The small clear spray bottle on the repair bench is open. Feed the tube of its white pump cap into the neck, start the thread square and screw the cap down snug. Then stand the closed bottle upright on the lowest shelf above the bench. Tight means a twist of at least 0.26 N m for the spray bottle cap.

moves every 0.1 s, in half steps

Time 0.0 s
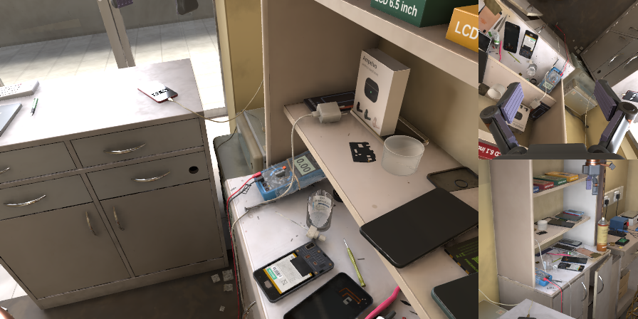C538 R471521354500600500416500554096e439450306

hold
R503508501502500499500
R508518502503502498500
R518536503506506494500
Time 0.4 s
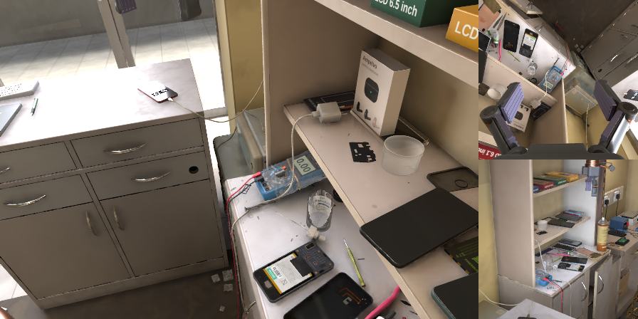C538 R473524355501600502416500555096e439451306

R531556504510510489500
R541578505514514484500
R548598505519516481500
R556608507521518477500
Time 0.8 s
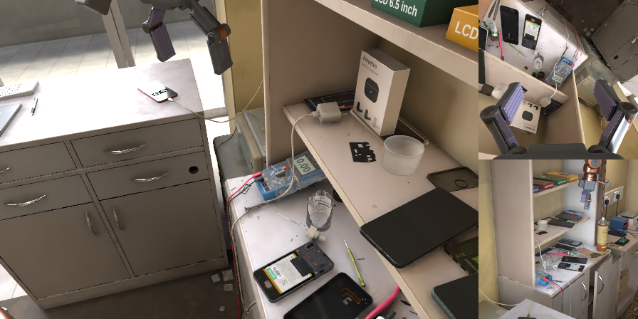C538 R482542356513599511423503563096e440456305

R559612508523518476500
R560616509525518475500
R561616507525520475500
R560616505525520475500
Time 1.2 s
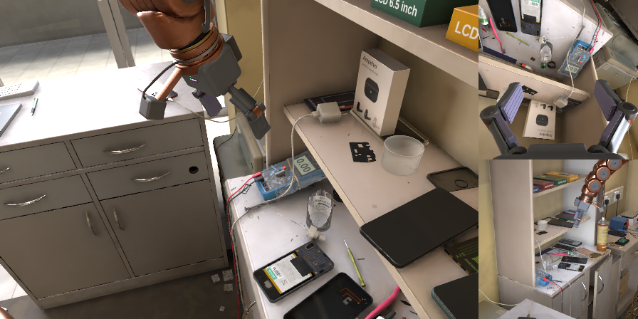C538 R495568358532592522433505574096e444467311

R560616505525520475492
R558616506523518476500
R559610510523518476488
R553604509519516478500
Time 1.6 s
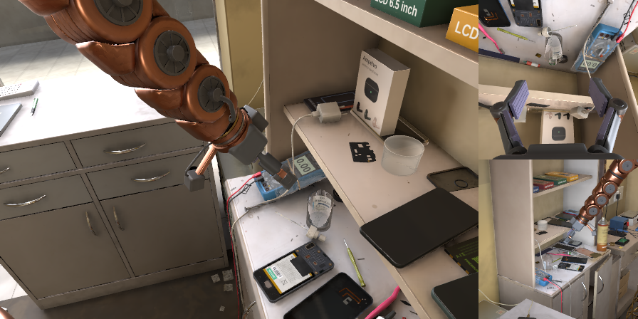C538 R507593359549582530445503583083e449486325

R550592511518514479500
R541578512514512484500
R531562511511508488500
R521542511508506490500
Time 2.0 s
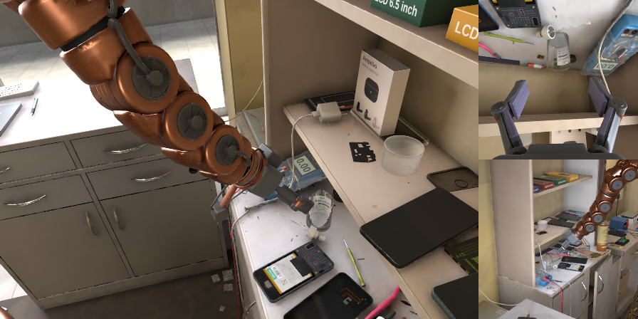C538 R516608362559574533451500587083e453506337

R513528506
R506514506502500496500
hold
R500500500
